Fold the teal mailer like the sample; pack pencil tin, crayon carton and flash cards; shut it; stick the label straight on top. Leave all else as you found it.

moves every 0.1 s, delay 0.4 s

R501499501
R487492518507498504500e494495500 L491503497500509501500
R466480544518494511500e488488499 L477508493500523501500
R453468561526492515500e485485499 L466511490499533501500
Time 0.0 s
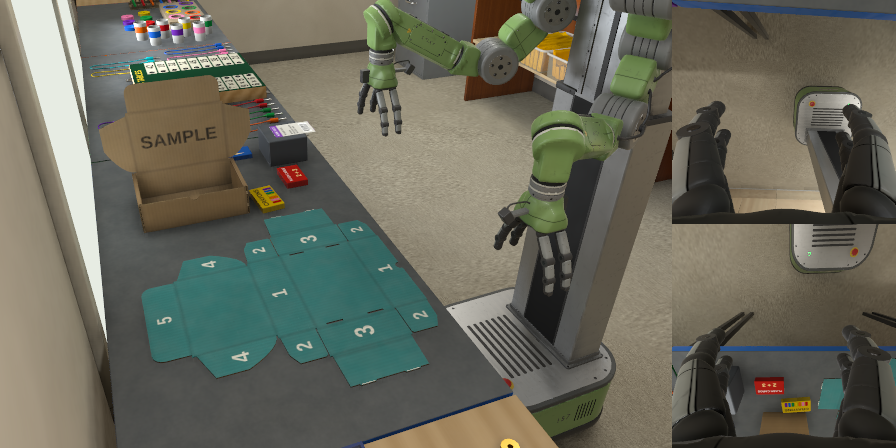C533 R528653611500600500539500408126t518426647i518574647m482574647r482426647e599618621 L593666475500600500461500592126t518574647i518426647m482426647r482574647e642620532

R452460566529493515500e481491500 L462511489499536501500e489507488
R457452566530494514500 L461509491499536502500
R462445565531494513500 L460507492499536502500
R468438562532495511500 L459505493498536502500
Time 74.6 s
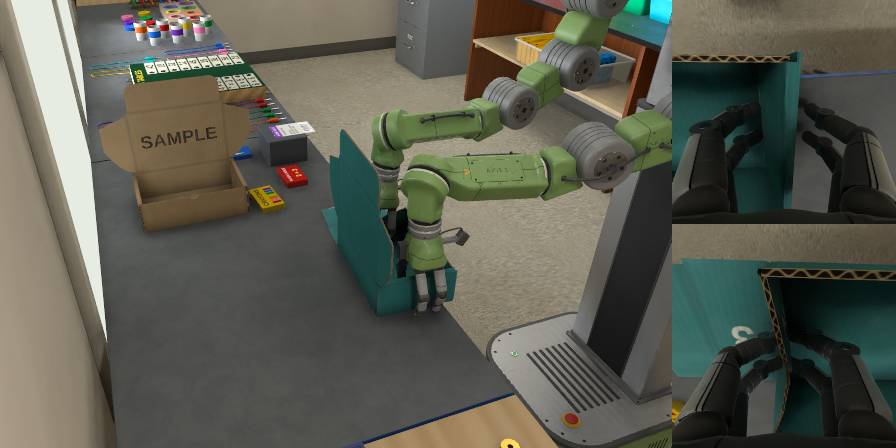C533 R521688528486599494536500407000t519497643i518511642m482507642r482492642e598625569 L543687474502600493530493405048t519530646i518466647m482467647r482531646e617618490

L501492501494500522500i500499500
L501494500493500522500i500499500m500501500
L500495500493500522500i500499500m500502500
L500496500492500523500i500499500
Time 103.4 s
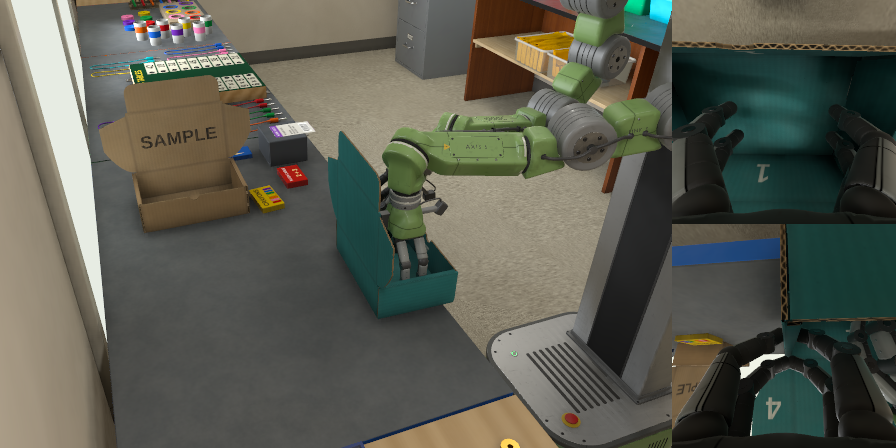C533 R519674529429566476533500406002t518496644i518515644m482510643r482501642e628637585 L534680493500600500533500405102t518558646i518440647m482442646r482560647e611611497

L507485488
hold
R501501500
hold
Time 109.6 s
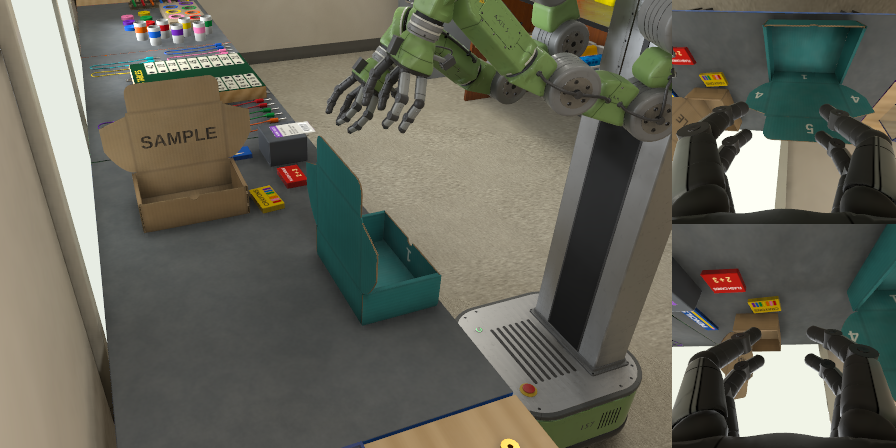C533 R502636575440577477537501407050t518467647i518533647m482533646r482467646e601627614 L522607514461592491535506407079t518547646i518452647m482453647r482547647e607597525

B524433500
B524431500
B524431500
B525431500
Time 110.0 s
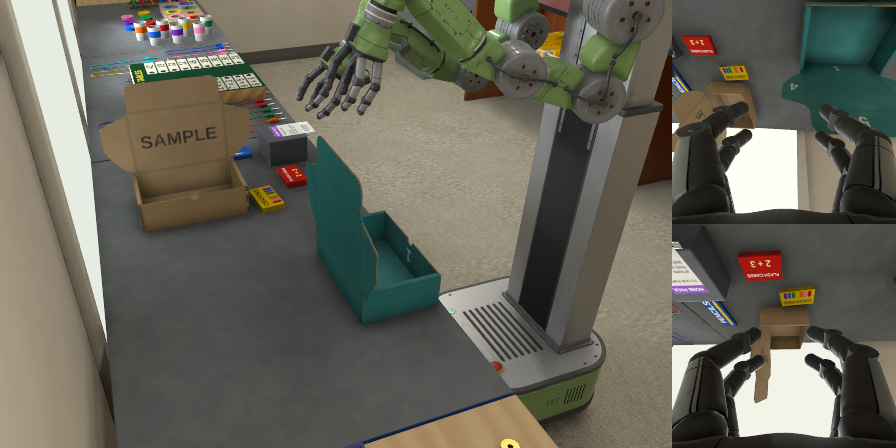C533 R483636596440577477537501407050t518467647i518533647m482533646r482467646e583627635 L504607535462592491536505407079t518547646i518452647m482453647r482547647e589597546

B524433500
B524434500
B523436500
B522438500
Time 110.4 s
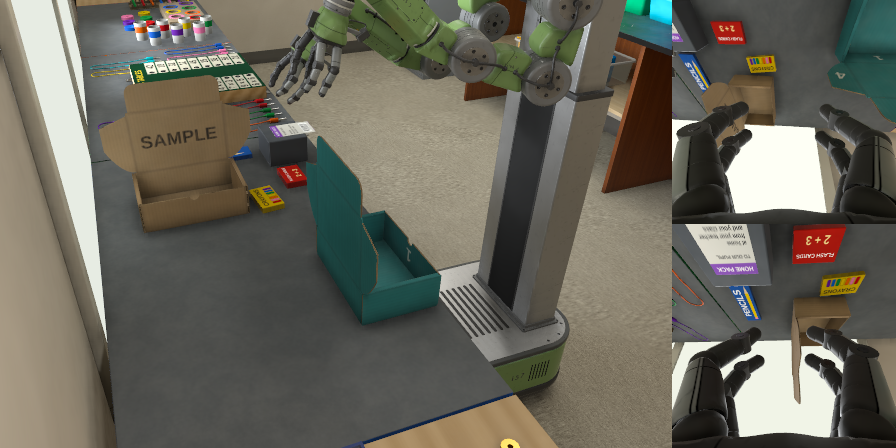C533 R464636619440577477537501407050t518467647i518533647m482533646r482467646e563627658 L484607558462592491536505407079t518547646i518452647m482453647r482547647e569597569

B520441500
B519445500
B518449500
B517453500
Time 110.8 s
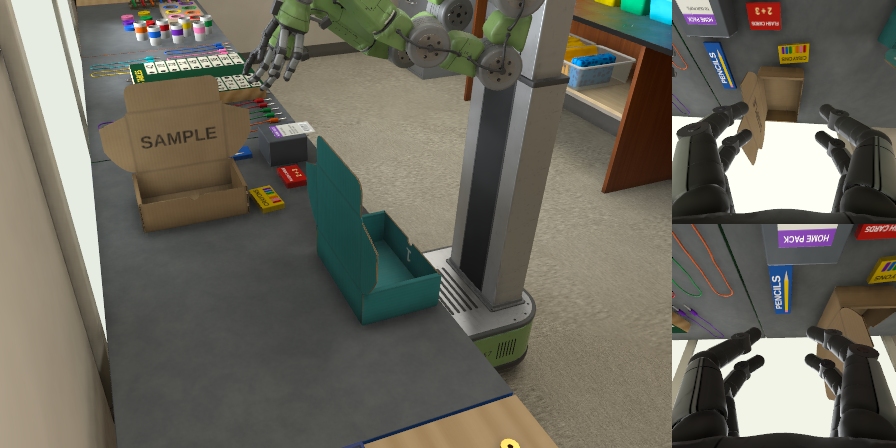C533 R444636642440577477537500407050t518467647i518533647m482533646r482467646e544627680 L464607581462592491536505407079t518547646i518452647m482453647r482547647e550597591

B515458500
B513463500
B512468500
B510474501
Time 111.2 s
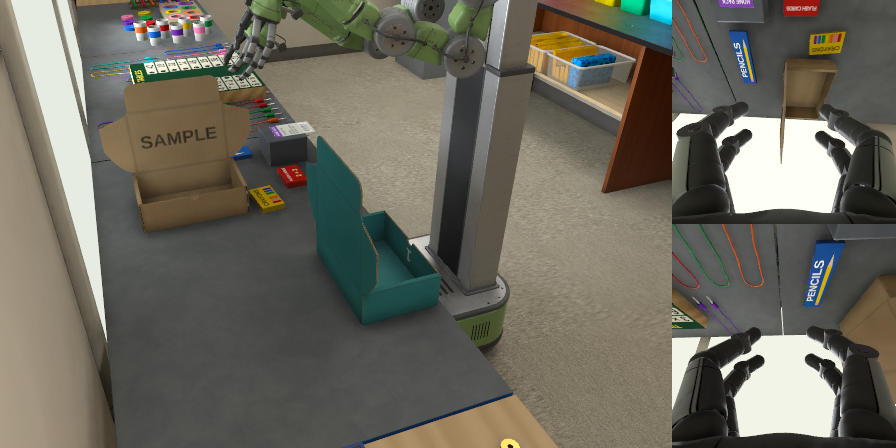C533 R427636661440577477537500407050t518467647i518533647m482533646r482467646e528627699 L448607601462592490536505407079t518547646i518452647m482453647r482547647e533597610

B507479500
B505485500
B503491500
hold
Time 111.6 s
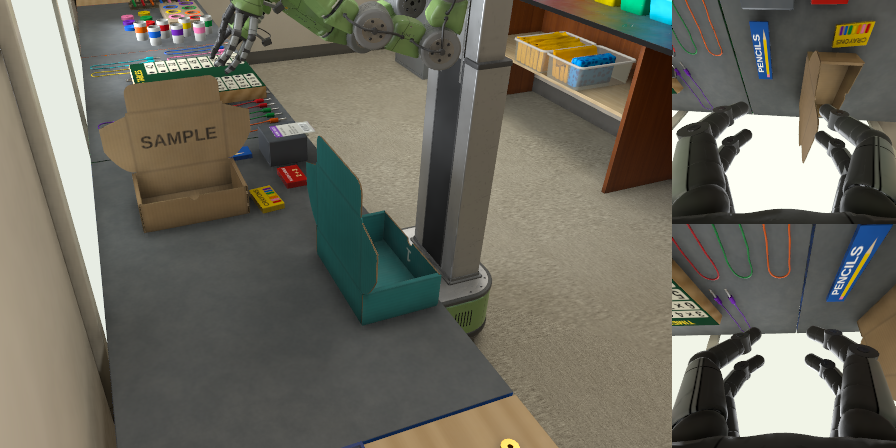C533 R416636674440577477537500407050t518467647i518533647m482533646r482467646e516627712 L437607613462592490536505407079t518547646i518452647m482453647r482547647e522597623

hold
hold
hold
hold
